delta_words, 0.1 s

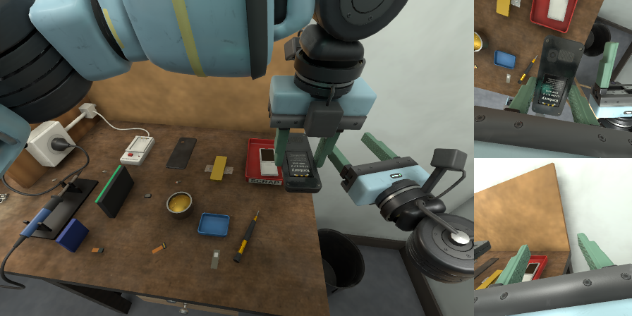R 219 265 307, -21 0 98, 98 0 21, 76. L 97 229 229, 0 100 1, 100 0 -4, 52. Base. Head 8 45. Camera 410, 0 71 71, 100 0 0

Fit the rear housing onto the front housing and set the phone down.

R right 41 away 3 tipaway 0 L right 5 down 35 near 34 cw 6 close 10
